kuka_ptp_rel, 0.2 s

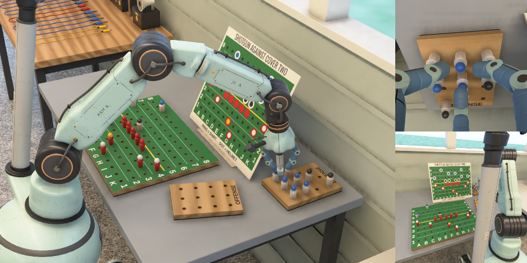R joints 22 27 80 8 54 -81, 547 -204 104, 15 -1 -99, 56 83 8, 30, tips 0 -23 146, 20 12 146, -20 11 146. Torso joints 162. Base. Camera -284 -1264 1092, 39 74 -55, 89 -46 1

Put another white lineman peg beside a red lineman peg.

PTP_REL {A1 -1.26, A2 7.77, A3 -14.16, A4 -1.98, A5 6.80, A6 3.22}
GRIP(30.2)
